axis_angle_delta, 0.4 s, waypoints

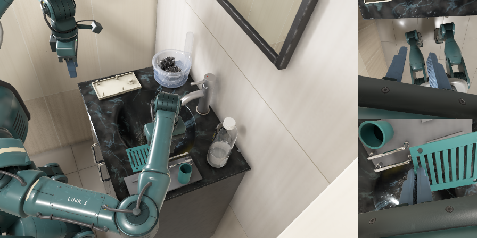R 467 -244 931, -1 0 -100, -97 23 1, 3. L 331 60 1082, 0 1 -100, -43 -90 0, 34. Base. Camera 138 -679 1758, 41 48 -78, 82 -56 9

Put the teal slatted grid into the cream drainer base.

right position: 4.1 7.8 0.0; rotation: -0.05 -0.04 -1.00 5.7; gripper: 0.0
left position: 0.0 0.0 0.0
base: 0.0 0.0 0.0
